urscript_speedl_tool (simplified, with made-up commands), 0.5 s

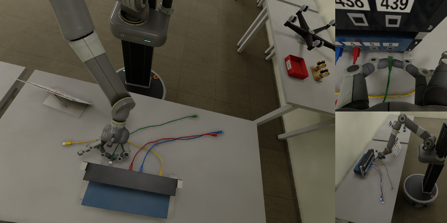R -128 758 86, -16 71 -69, -98 -2 21, 6, tips 0 -18 158, 30 126 155, 0 12 160, -30 119 162. Base. Camera 820, 16 90 41, 98 -18 0

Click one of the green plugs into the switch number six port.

speedl(in_tool([0.012, 0.001, 0.012, 0.00, 0.00, 0.00]), a=5)
rq_move(255)
set_thumb([0.000, 0.000, 0.000])
set_index([0.000, 0.000, 0.000])
set_middle([0.000, 0.000, 0.000])
set_ring([0.000, 0.000, 0.000])
set_base([0.000, 0.000, 0.000])
